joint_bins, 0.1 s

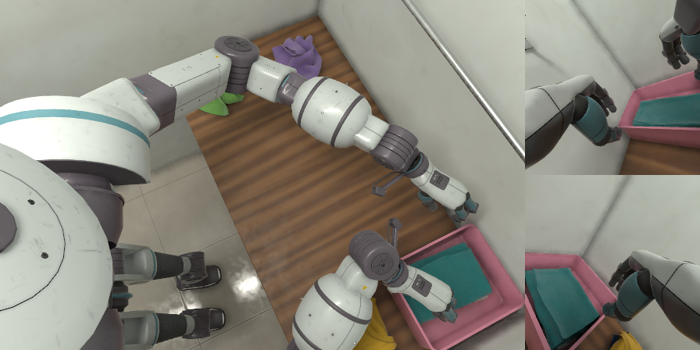R joints 40 13 -42 106 -32 -104 68, 700 -107 187, 27 -25 -93, 70 -62 37, 40, tips 22 28 153, 30 88 155, 6 88 155. L joints 58 43 -54 99 43 -35 13, 792 101 215, 38 -21 -90, -71 56 -43, 36, tips 21 -30 153, 30 -86 155, 6 -87 154. Torso joints 535. Base. Camera 302 -67 1148, 4 33 -94, 99 -13 0

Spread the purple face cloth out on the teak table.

128 128 128 128 128 128 128 87 128 128 128 128 128 128 128 128 128 121 129 135 133 116 122 140 78 128 128 128 128 128 128 128 128 128 128 128 128 128
